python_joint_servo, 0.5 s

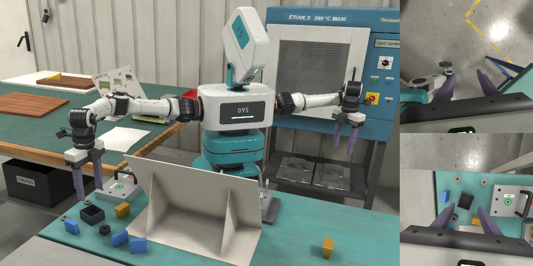R joints 131 69 -128 56 -80 99 -66, 427 -631 1011, -1 0 -100, -76 65 1, 71. L joints 146 87 -120 122 -74 111 -40, 310 400 1027, 0 0 -100, 97 24 0, 64. Torso joints 329. Base. Camera 1488 -514 1622, -90 22 -37, 23 97 1
right.servo_j([2.278, 1.211, -2.227, 0.980, -1.388, 1.724, -1.158])
right.gripper.move(0.071)
left.servo_j([2.545, 1.526, -2.087, 2.121, -1.284, 1.937, -0.695])
left.gripper.move(0.064)
torso.move(0.329)
base.move(0.000, 0.000, 0.000)

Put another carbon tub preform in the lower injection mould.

right.servo_j([2.186, 1.259, -2.231, 1.035, -1.380, 1.606, -0.951])
